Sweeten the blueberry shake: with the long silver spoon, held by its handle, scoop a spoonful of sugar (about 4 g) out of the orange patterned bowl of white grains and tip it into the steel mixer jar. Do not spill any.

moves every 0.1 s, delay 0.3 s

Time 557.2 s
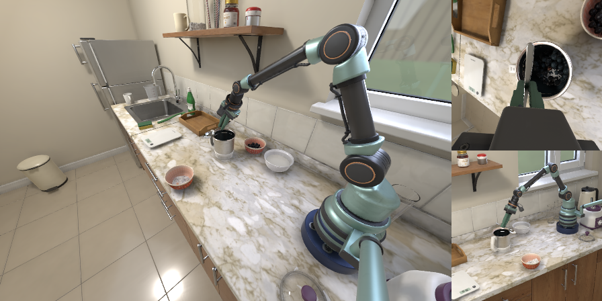C536 R503590418470586541565550443008

R521501523505502500500
R516501518504502500500
R509500510
R504500503
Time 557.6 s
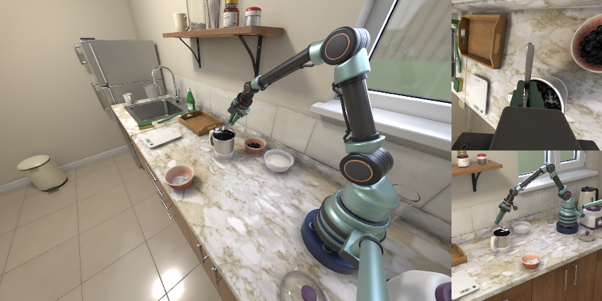C536 R514590430472582549562555444008

hold
hold
hold
hold
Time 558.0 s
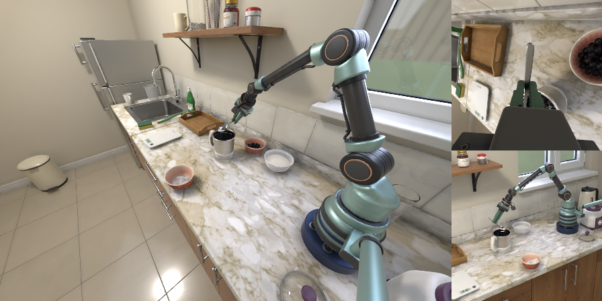C536 R517590433472581551561556444008

hold
hold
hold
hold
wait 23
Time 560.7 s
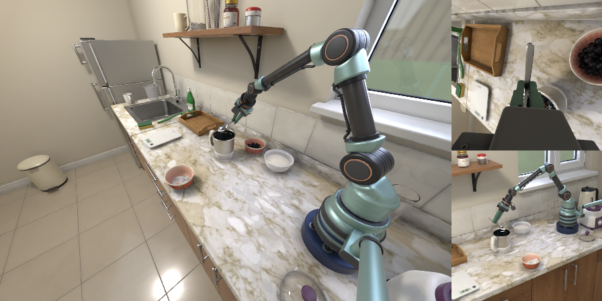C536 R517590433472581551561556444008

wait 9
R496495502514493502500
R492491504527488504500
R492489502532488504500
R493488499532489503500
R495489496532491503500
R497490494531494505500
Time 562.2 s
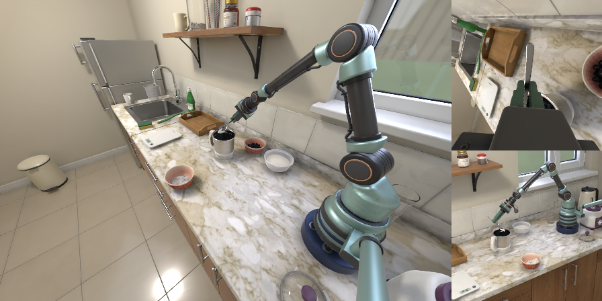C536 R514587434461560570564572474008

R498491492529496505500
R499492491526497503500
R499492491522498501500
R499492492517498500500
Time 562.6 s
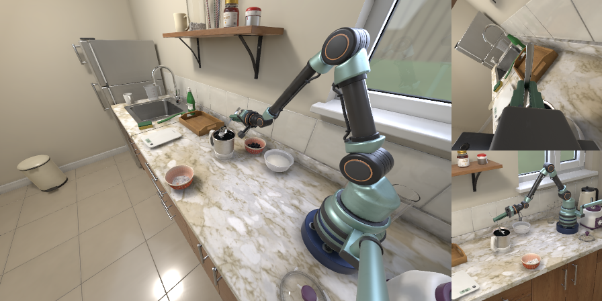C536 R513583431451521585562577516008

R499494494512499500500
R499497497507500500500
R499499499504500500500
hold
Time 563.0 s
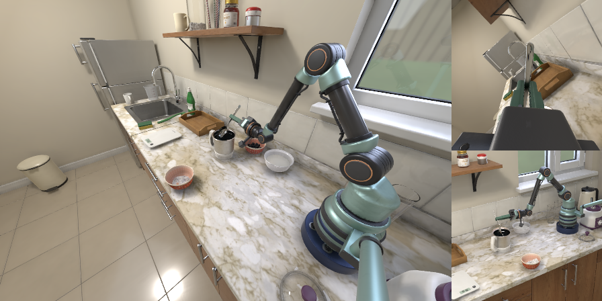C536 R513580427449498586561570538008

R500500500
hold
hold
hold
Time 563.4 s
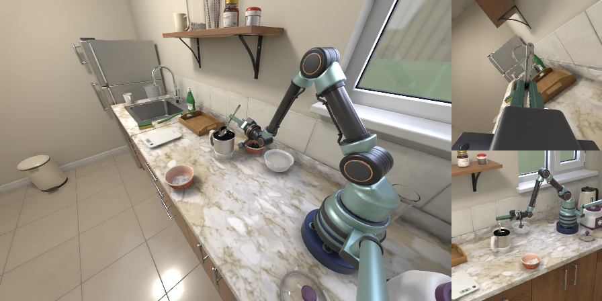C536 R512580427449495586561568541008

hold
hold
R492490499502499489500
R484481497504497476500
R481477492505495467500
